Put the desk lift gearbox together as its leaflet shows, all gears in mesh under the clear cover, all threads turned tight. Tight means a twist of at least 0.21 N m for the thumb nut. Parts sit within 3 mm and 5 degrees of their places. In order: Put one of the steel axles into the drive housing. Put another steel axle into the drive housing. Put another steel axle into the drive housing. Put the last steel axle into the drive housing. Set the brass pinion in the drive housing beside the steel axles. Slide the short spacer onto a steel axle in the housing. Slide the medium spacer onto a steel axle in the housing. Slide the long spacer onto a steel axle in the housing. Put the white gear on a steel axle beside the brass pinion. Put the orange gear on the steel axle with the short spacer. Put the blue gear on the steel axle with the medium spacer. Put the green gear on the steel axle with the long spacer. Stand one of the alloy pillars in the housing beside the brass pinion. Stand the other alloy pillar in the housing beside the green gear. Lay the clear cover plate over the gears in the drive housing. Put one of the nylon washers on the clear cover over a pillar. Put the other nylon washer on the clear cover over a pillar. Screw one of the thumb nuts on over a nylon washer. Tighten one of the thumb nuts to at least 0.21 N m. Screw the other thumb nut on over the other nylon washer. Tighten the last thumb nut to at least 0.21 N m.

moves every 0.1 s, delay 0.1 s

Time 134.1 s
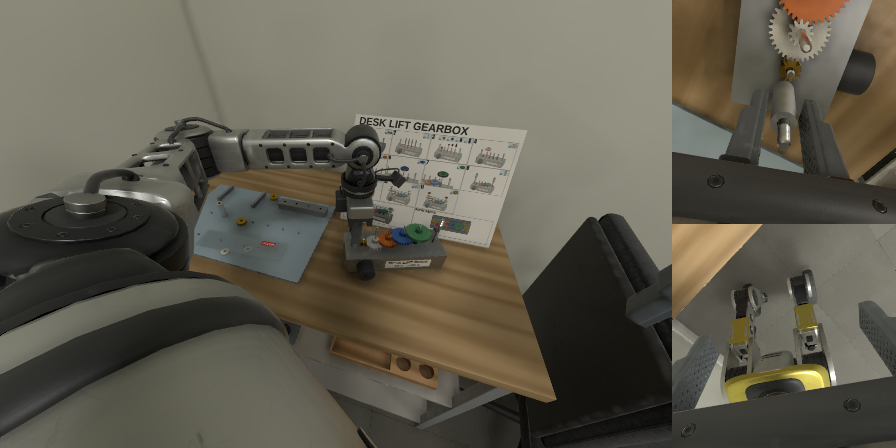C543 R566534255500600500571500429110e612503205 L513591340500600500505500400026e441538337 E545543

L500474500
L498469501500500500503
L490471504
L479477508
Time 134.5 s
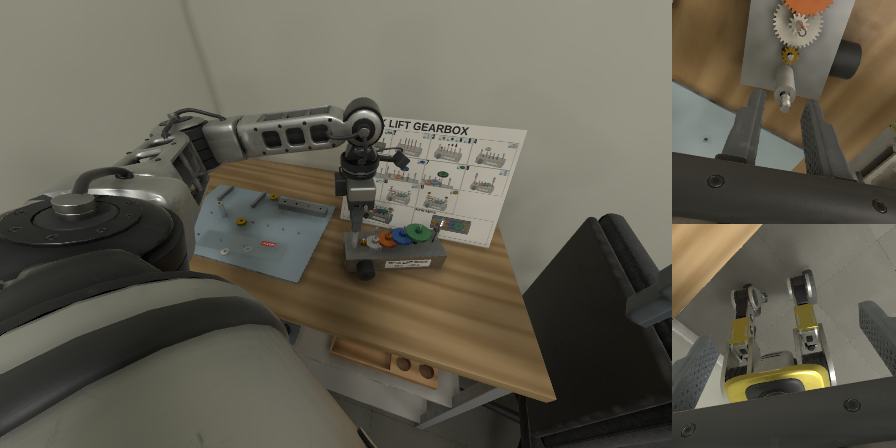C543 R566534255500600500571500429110e612503205 L512580340500600500505500400029e441536338 E545543

L466488514
L457497518
L452502519
L451503519
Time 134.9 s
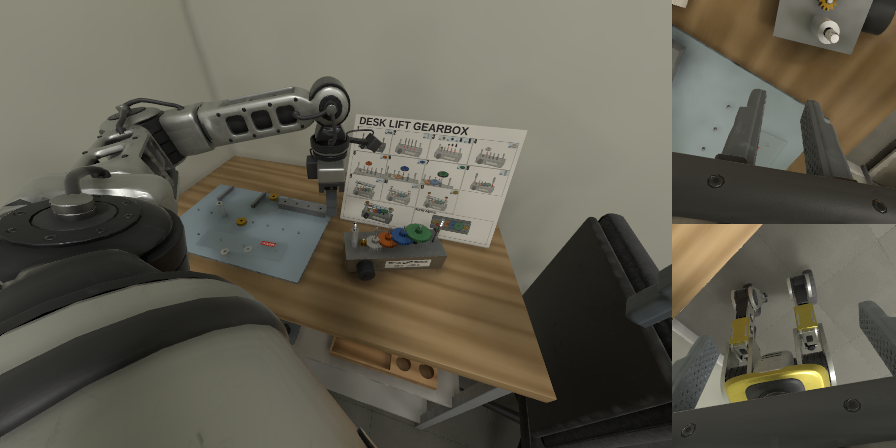C543 R566534255500600500571500429110e612503205 L497575347500600500505500400029e429531333 E545543

L452504519
L452504520
L452505520
L452505519
